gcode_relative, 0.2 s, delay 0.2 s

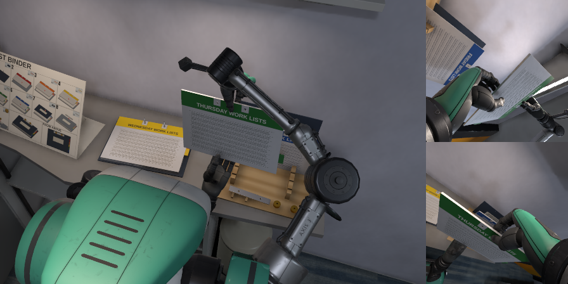R 490 -73 1301, -8 -10 -99, 99 -10 -7, 0, tips 15 39 124, 22 53 125, 5 52 125, -10 43 56, -22 41 51. L 462 -55 1116, 17 -15 97, -98 5 17, 24, tips 15 -28 125, 21 -67 125, 4 -67 125, -13 -66 122, -27 -71 109. Base. Camera -248 -171 2050, 62 12 -77, 25 -97 5

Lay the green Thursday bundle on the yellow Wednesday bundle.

T2 G91 G1 X0.0 Y0.0 Z0.0 A0.0 B0.0 C0.0 S8.6
T2 M100 (thumb) 0.1 -3.0 0.0
T2 M100 (index) 0.0 4.1 0.0
T2 M100 (middle) 0.0 3.1 0.0
T2 M100 (ring) 0.0 3.7 0.0
T2 M100 (little) 0.0 3.2 0.0
